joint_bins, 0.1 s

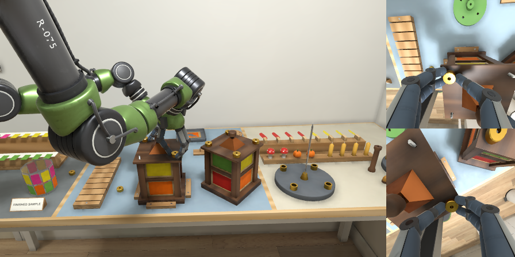R joints -10 9 88 37 -98 90, 498 -87 193, 1 -5 -100, 27 -96 5, 16, tips 0 -17 144, 12 16 146, -12 16 146. L joints -14 5 92 26 -71 134, 514 72 192, -4 5 -100, 54 -84 -6, 16, tips 0 16 145, 12 -16 146, -12 -17 146. Torso joints 844. Base. Camera -33 -633 624, 69 60 -42, 64 -77 -4

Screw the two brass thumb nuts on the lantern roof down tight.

125 121 136 115 152 167 1 128 128 128 128 128 128 128 128 128 129 135 120 134 104 93 0 128 127 127 128 128 128 128 129 128 128 128 128 128
